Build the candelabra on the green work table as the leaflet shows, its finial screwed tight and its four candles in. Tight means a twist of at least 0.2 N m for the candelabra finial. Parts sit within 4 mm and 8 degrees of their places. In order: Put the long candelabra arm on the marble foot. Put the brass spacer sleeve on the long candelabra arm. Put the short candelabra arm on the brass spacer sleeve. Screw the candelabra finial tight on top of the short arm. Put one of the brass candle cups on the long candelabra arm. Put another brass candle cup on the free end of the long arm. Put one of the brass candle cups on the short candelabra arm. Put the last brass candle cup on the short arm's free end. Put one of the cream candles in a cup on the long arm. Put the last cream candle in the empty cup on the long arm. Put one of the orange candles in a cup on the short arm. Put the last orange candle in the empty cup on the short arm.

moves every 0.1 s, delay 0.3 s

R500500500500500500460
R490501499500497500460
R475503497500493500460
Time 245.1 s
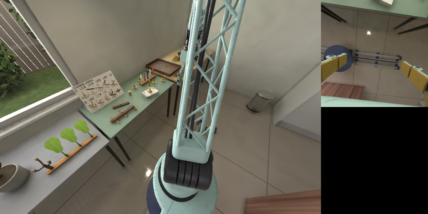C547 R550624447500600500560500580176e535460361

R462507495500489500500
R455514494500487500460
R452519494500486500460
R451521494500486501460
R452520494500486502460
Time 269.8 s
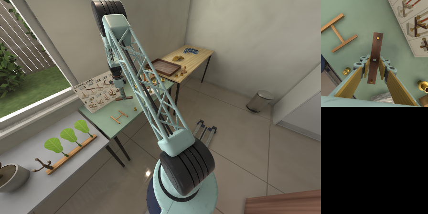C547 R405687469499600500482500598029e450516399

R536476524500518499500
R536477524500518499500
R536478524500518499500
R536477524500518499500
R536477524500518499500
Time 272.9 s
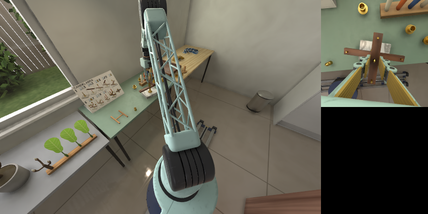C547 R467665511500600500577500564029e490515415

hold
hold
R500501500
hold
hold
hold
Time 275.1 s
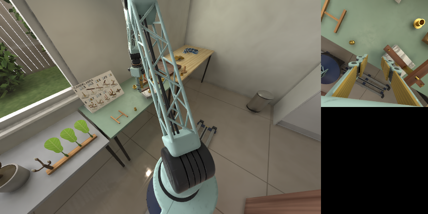C547 R446668470501600501515499599050e475496396

R481526464499482500500
R483527466499482500500
R484528468499483501500
R488527476499488501500
R492525484499494500500
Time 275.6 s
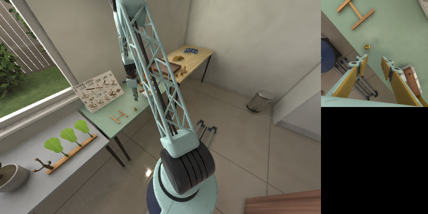C547 R436683450501600501480499598050e464498393

R496517493499498500500
R499509498499499501500
hold
R500501500
hold
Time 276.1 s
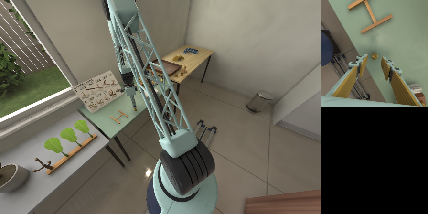C547 R432694442501600500467500595050e458504395

hold
R500511500
R500521500
R500527501
R500524500
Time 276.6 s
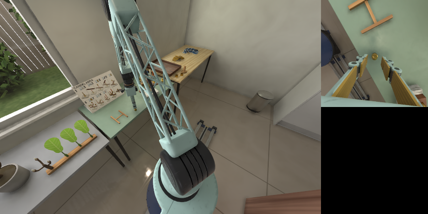C547 R432695443500600500467500595050e458506396

R500520500
R500514500
R500506500
hold
R500500500
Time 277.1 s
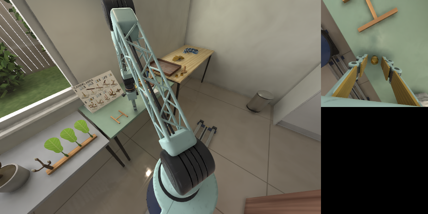C547 R432707442500600499467501595050e455514400

hold
R500500500500500500460
R500500500500500500460
R500500500500500500460
hold
R500500500500500500462
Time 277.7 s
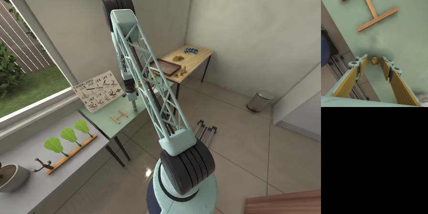C547 R432708443500600500467500595049e455515401

hold
hold
hold
R501484502500498500500
R503469505500495500500
R508461514500489500500
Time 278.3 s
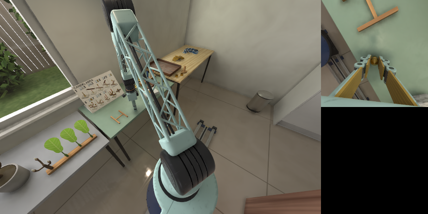C547 R432708442500600500467500595026e455515401

R512465524499484500500
R516467530499483499500
R517469533500483500500
R517471534500482500500
R518473535501482499500
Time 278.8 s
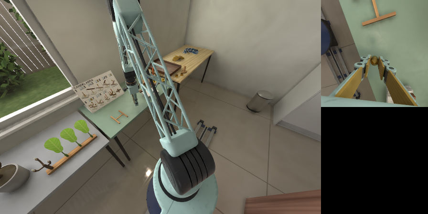C547 R437690452500600500447500585026e464504397

R518473536501482499500
R519474536501483500500
R518475536501483500500
R518475536501482500500
R518474536501482499500
